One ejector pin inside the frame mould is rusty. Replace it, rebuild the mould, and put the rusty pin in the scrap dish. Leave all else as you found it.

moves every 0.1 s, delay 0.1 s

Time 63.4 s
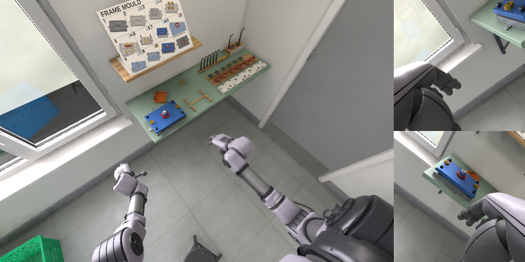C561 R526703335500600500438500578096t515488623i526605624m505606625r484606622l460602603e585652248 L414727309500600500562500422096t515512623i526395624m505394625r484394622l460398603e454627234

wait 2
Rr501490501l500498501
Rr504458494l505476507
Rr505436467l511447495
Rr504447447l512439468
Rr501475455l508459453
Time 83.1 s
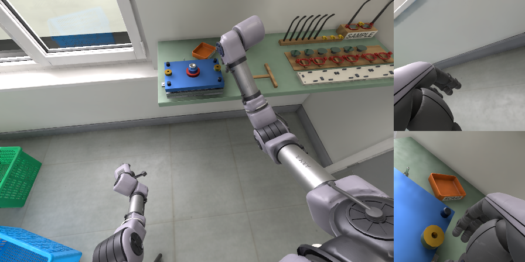C561 R532621396500600500489500599034t516522624i523571625m505571625r489540566l473537560e560621312 L414727309500600500562500422096t515512623i526395624m505394625r484394622l460398603e453627234

R460501478t499500500
R450501486
R451502498i499489499
R461503507t501500500i499489498m500490498
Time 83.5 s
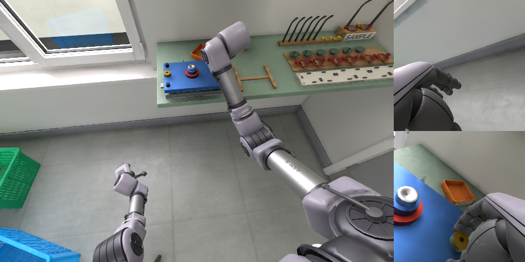C561 R517621390500600501489499599040t514523624i523575626m505580627r489540566l473537560e549625308 L414727310500600500562500422096t515512623i526395624m505394625r484394622l460398603e453627234

R489502518i500498500m500493499
R515499525m500498500
R528498512
R528499494m500501500
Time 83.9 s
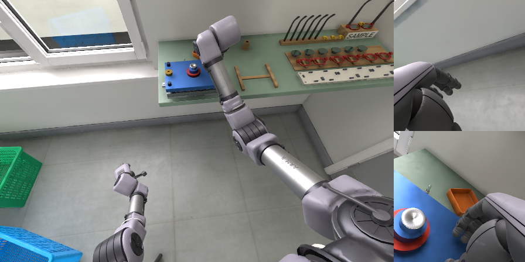C561 R515621397500600500488500599032t515523624i523570625m505570625r489540566l473537560e542619311 L414727310500600500562500422096t515512623i526395624m505394625r484394622l460398603e453627234

R516502489
R507501495t497500500m500501500
hold
hold
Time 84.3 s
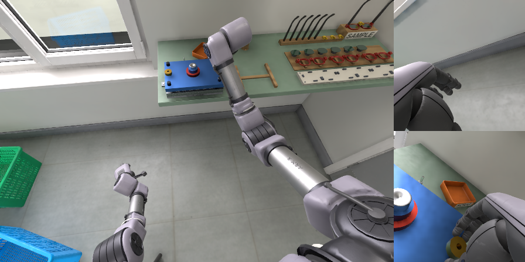C561 R521621394500600500488500599033t515523624i523570626m505571625r489540566l473537560e550622311 L414727309500600500562500422096t515512623i526395624m505394625r484394622l460398603e453627234

hold
hold
hold
hold
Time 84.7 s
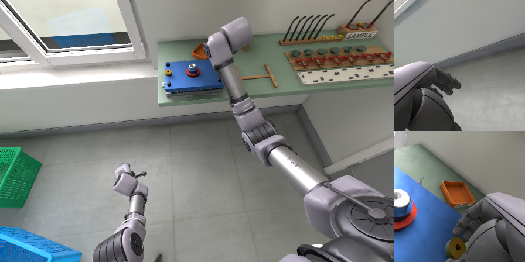C561 R521621394500600500488500599033t515522624i523570626m505571625r489540566l473537560e551622311 L414727309500600500562500422096t515512623i526395624m505394625r484394622l460398603e454627234

R490500487
R479500477
R473501489
R474501507m500491499
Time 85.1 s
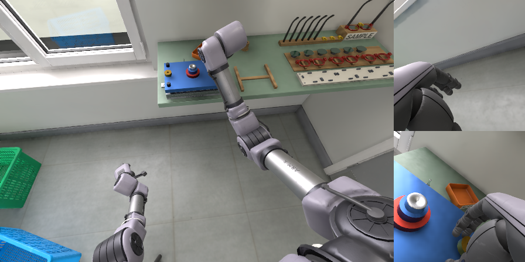C561 R516621389500600501488499599036t515522624i523570626m505577626r489540566l473537560e547624308 L414727310500600500562500422096t515512623i526395624m505394625r484394622l460398603e453627234

R493499522
R516499527m500499500
R537499522
R547500511m500501500
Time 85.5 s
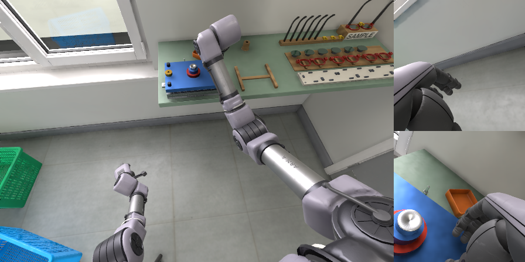C561 R516621398500600500488500599033t515522624i523570626m505570625r489540566l473537560e543619311 L414727310500600500562500422096t515512623i526395624m505394625r484394622l460398603e454627234

R546501498
R541500489t485509499
R515498481
R486500477t499502500
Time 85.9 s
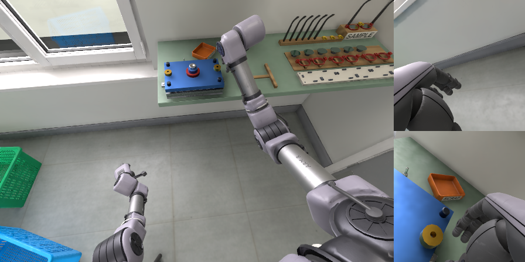C561 R532621396500600500489500599034t514522624i523570626m505571625r489540566l473537560e560621313 L414727310500600500562500422096t515512623i526395624m505394625r484394622l460398603e453627234

R470502490t501500500
R471501508
R482500510
R494499504
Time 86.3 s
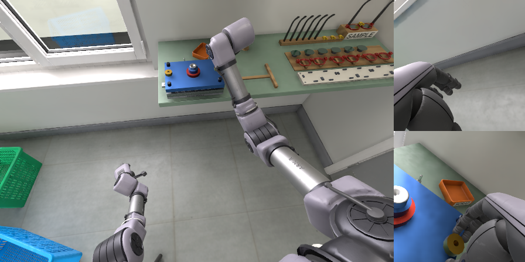C561 R522621394500600500488500599033t515523624i523572626m505571625r489540566l473537560e553623311 L413727309500600500562500422096t515512623i526395624m505394625r484394622l460398603e454627234

hold
hold
hold
hold
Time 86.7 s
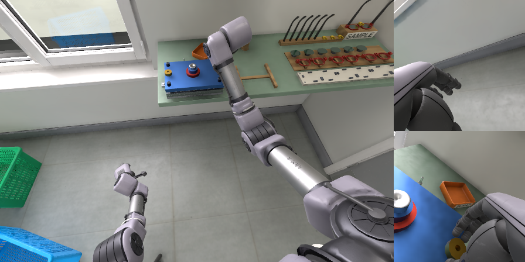C561 R521621394500600500488500599033t515523624i523571626m505571625r489540566l473537560e550622311 L414727309500600500562500422096t515512623i526395624m505394625r484394622l460398603e454627234

Rt500501500i500497500m500498500
R501501500500501499500t500504500i499494500m500495500
Rm500495500
R500500500500499500500t500504500i499494500m500495500
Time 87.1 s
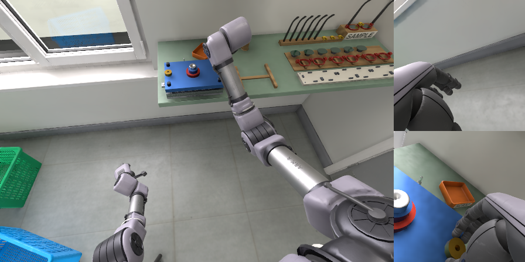C561 R521621394501600500489500599028t515525624i522567626m505568625r489540566l473537560e550622311 L414727309500600500562500422096t515512623i526395624m505394625r484394622l460398603e454627234

Rt500499500i499494500m500495500
Ri500499500m500495500
Rt501504499i500497499m500499499
R500500499500499500500t501512498i500495498m500497498r500500498l500500498
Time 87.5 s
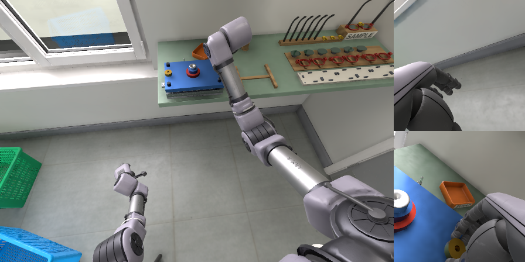C561 R521621395500600500488500599025t515524624i522564626m505563626r489540566l473537560e550622311 L414727309500600500562500422096t515512623i526395624m505394625r484394622l460398603e454627234

R500500499500493500500t502518496i499491497m500495497r500500497
R500499500500485500500t501513497i499493498m500495498l500500497
R500497501500482500500t501512497i499492498m500494498r500500497
R500496500500483500500t501513497r500500497l500500498
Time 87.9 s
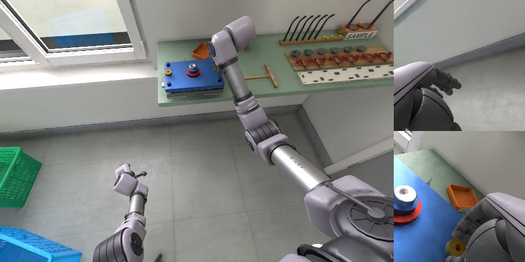C561 R521621394501600500473500596022t515527624i522564626m505564625r489540563l473537557e553621312 L414727309500600500562500422096t515512623i526395624m505394625r484394622l460398603e454627234

R500492500500487501500l500500498
R501490501500492501500t501515496i499491497m500493497r500500497l500500498
R504490507500498500500l500500498
R508494514500503500500t502516496r500501497l500501498
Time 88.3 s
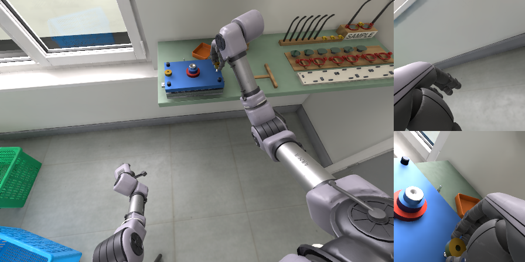C561 R522618395500600500457500590022t514527624i522563626m505564625r489540560l473537555e558619314 L414727309500600500562500422096t515512623i526395624m505394625r484394622l460398603e454627234

R515500525500507500500t502518495i499491497m500492497r500501497l500501498
R521507534500510500500l500501498
R524512539500512500500r500501498
R523516540501512500500l500501499
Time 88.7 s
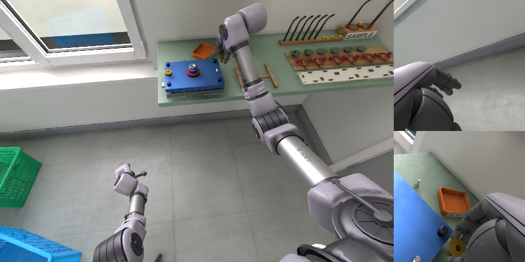C561 R529619407500600499468501595022t514527624i522563625m505563625r488541557l473538552e558613318 L414727309500600500562500422096t515512623i526395624m505394625r484394622l460398603e454627234

R523521539501512500500
R522525537501511500500
R517527529501509499500r500501500l500501499
R511527519501506499500
